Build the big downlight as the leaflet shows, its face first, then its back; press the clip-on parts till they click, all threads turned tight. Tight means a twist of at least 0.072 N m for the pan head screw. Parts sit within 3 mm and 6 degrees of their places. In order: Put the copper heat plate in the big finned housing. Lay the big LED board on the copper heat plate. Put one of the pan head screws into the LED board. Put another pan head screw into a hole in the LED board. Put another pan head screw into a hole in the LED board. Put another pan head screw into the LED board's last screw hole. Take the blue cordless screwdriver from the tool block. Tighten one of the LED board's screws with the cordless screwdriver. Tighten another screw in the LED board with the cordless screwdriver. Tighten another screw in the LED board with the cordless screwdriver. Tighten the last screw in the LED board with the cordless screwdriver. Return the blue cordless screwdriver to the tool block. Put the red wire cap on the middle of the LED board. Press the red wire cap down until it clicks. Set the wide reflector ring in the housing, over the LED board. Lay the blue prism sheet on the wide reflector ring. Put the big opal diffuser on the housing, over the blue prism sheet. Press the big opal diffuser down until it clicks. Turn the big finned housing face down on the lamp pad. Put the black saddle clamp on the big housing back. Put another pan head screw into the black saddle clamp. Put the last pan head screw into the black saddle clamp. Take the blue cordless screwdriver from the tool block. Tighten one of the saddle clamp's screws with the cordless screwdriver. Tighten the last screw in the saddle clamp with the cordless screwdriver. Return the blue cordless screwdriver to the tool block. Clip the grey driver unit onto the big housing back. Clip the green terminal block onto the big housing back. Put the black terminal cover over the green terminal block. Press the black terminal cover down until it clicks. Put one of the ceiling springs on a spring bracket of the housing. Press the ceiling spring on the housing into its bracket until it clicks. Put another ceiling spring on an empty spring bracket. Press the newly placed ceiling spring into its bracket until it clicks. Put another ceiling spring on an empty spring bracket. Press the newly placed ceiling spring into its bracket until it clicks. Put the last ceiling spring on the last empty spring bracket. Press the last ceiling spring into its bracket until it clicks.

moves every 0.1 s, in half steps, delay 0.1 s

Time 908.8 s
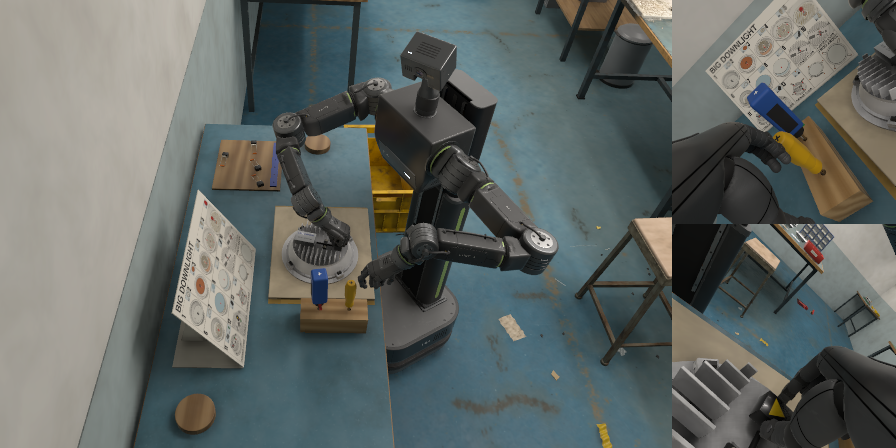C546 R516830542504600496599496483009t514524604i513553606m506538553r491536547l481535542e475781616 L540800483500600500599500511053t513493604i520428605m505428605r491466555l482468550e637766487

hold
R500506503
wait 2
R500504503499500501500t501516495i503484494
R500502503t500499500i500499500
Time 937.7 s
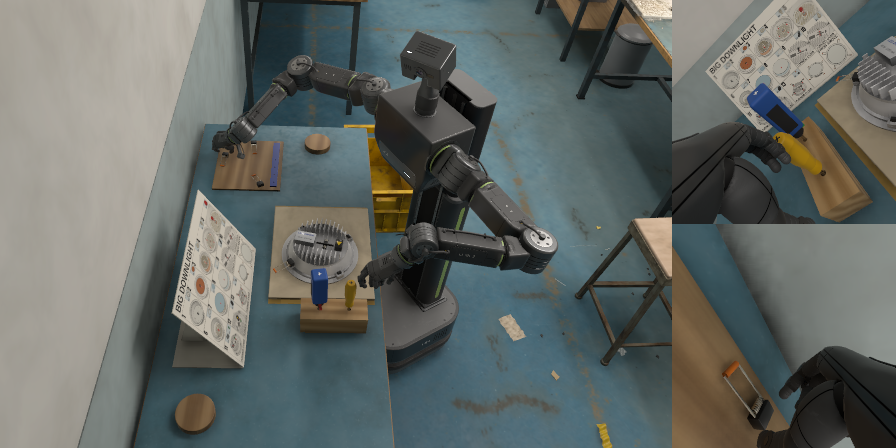C546 R412843659504588547400500507021t513516604i513563605m505536562r491534555l482533550e482774688 L540800483501600500599499511053t513493604i520428605m505428605r491466555l482468550e637766487

hold
R501504501
Rt500503500i500498500
Rt500505500i500496500
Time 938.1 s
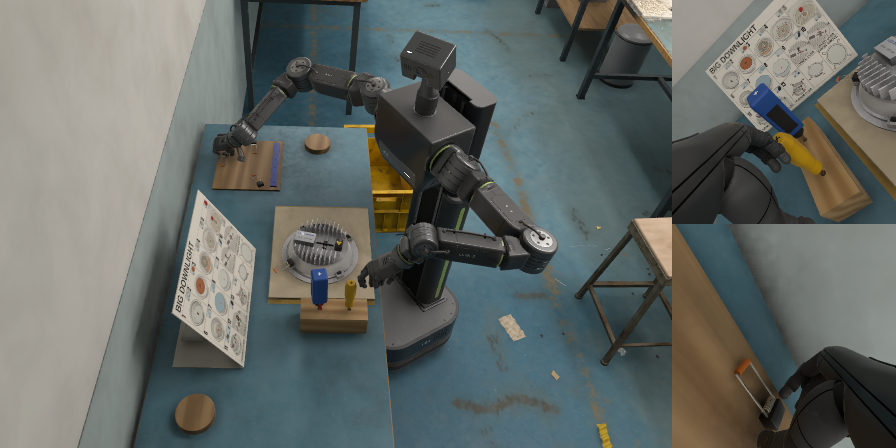C546 R412844660504588547400500507021t513516604i513563605m505536562r491534555l482533550e482775688 L540800483500600500599500511053t513493604i520428605m505428605r491466555l482468550e637766487

Rt500505500i500496500
Rt500505500i500496500
Rt500504500i500496500
Rt500504500i500496500
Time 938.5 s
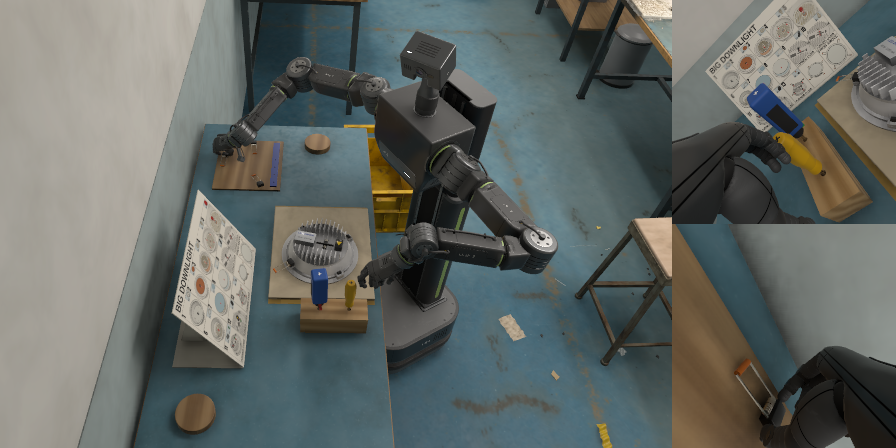C546 R412844660503588547400500507012t513522604i513558605m505536562r491534555l482533550e482775688 L540800483501600500599499511053t513493604i520428605m505428605r491466555l482468550e637766487

Rt500504500i500496500
Rt500504500i500495500
Rt500502499i500497499
Rt500507498i501493498m500500499r500500499l500500499
Rt501512496i502488496m500500497r500500497l501500498
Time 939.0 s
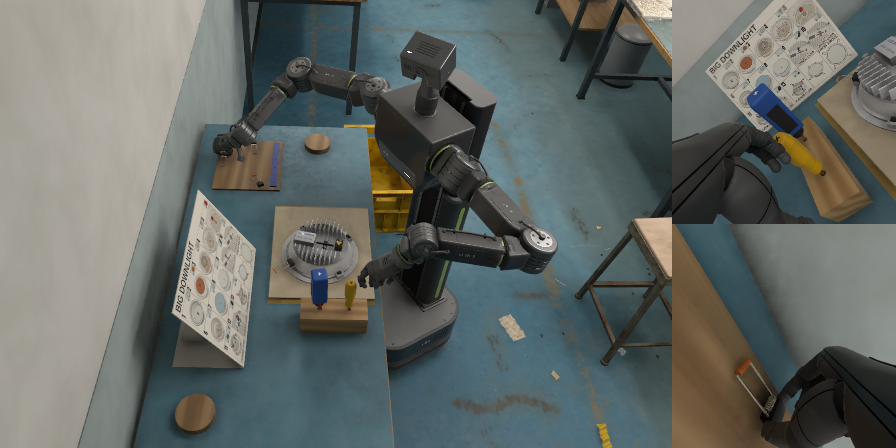C546 R412844660503588547400500507009t513524605i513556605m505536562r491534555l482533550e482775688 L540800483501600500599499511053t513493604i520428605m505428605r491466555l482468550e637766487

Rt501513496i502488496
Rt501513496i502487496m500500497l501500498
Rm500500497r500500498l501500498
Rr500500498
Rm500500497r500500498l500500498
